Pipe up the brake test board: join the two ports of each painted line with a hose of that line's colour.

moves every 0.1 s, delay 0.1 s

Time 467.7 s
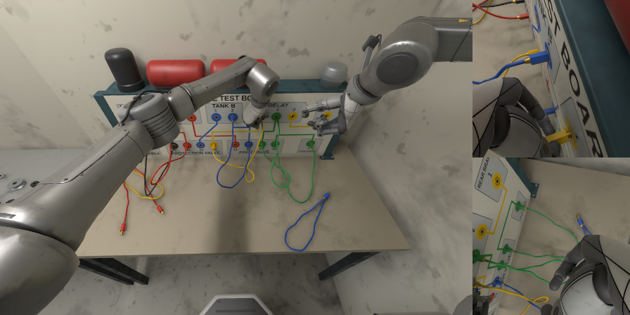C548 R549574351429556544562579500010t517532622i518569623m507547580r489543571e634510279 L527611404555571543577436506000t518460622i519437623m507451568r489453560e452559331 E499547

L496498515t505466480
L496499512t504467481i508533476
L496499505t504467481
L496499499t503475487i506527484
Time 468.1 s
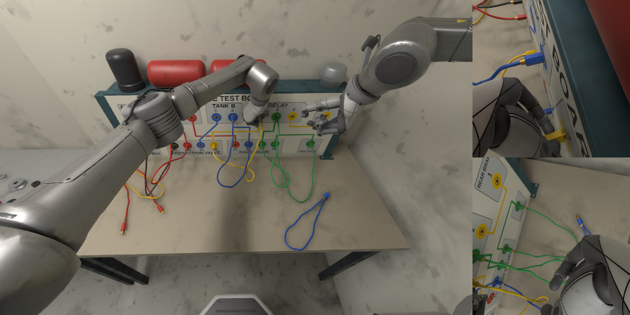C548 R549574352429556544562579500010t517532622i518569623m507547580r489543571e634510280 L527611405555571544577436506000t518459622i519436624m507451568r489453560e453558331 E499547

L496499499t501491496i502510496
L496499499t500500499i500499500
hold
Lt500500499i500498500
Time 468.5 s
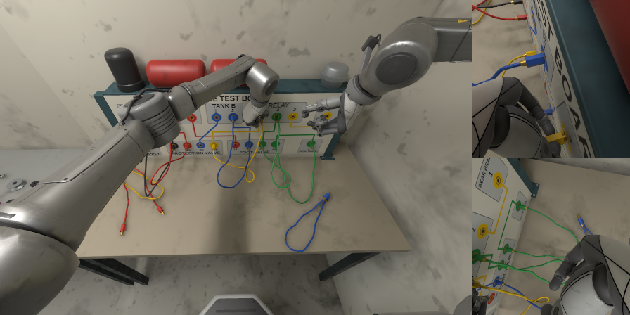C548 R549574351429556544562579500010t517532622i518569623m507547580r489543571e634510278 L527611404555571544577436506002t518461622i519436624m507451568r489453560e452558330 E499547

Li500499500
Lt500502500i500497500
Lt499507500i499494500m500501504r500501503
Li499496500m500502507r500503506
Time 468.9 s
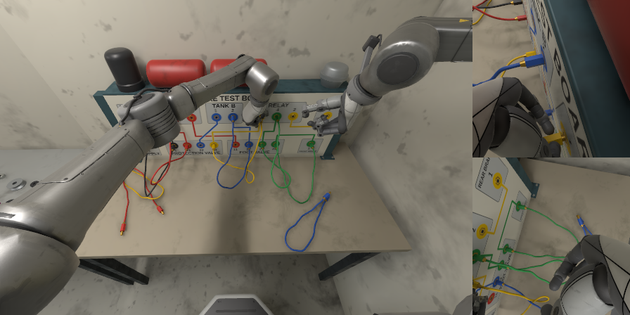C548 R549574351429556544562579500010t517532622i518569623m507547580r489543571e634509278 L526611404555571544577436506006t517464622i518432624m507451569r489453561e452558330 E499547

Lt499504500i499499500m500502508r500503507
Li500501500m500500506r500502507
Lm500500505
Lm500500502r500500503
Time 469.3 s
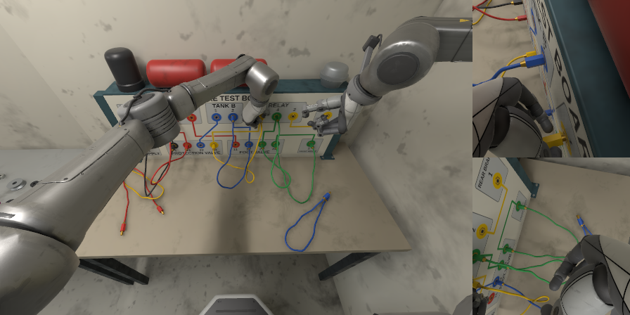C548 R549574351429556544562579500010t517532622i518569623m507547580r489543571e634509278 L526611404555571544577436506010t517468622i518430624m507453578r489457569e452558330 E499547

Lm500500502
Lr500500501
hold
Lm500500501
hold
L499498498
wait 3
L500503491
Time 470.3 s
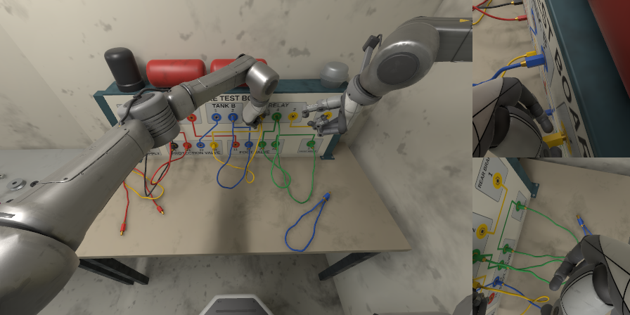C548 R549574351429556544562579500010t517532622i518569623m507547580r489543571e634509278 L527610404555571544577436506010t517468622i518430624m507453580r489457571e452558330 E499547

L501506483
L501504483
L500501489
L499499494
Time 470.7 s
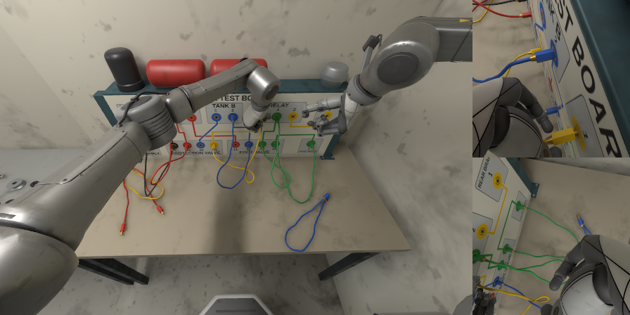C548 R549574351429556544562579500010t517532622i518569623m507547580r489543571e634509278 L527612399555570545577436506010t517468622i518430624m507453580r489457571e449560330 E499547

hold
hold
Lt500499500i500502500
Lt501496500i501505500
hold
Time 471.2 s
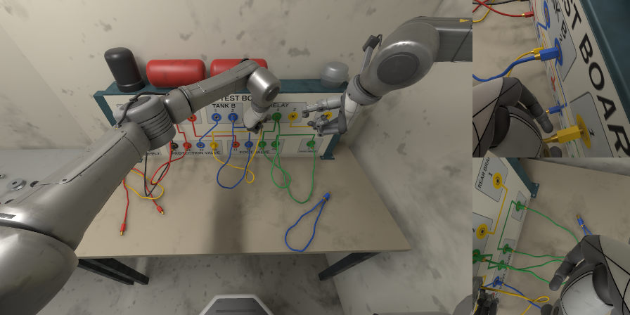C548 R549574351429556544562579500010t517532622i518569623m507547580r489543571e634509278 L527612398555571544577436506010t517468622i518431624m507453580r489457571e449560330 E499547

Lt501496500i501505500
Lt500496500i500505500
Lt500496500i500505500
Lt501496500i501505500
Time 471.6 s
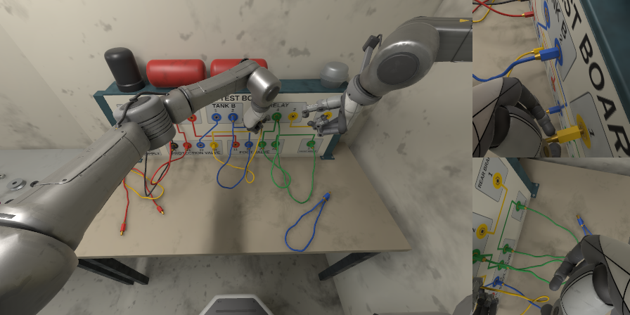C548 R549574351429556544562579500010t517532622i518569623m507547580r489543571e634509278 L527612398555571544577436506001t518462622i519437624m507453580r489457571e449560330 E499547

Lt501496500i500500499
Lt500501500i500502499
Lt501488495i502515492m500500498r500500499
Lt502478489i505524485m500500496r500500497
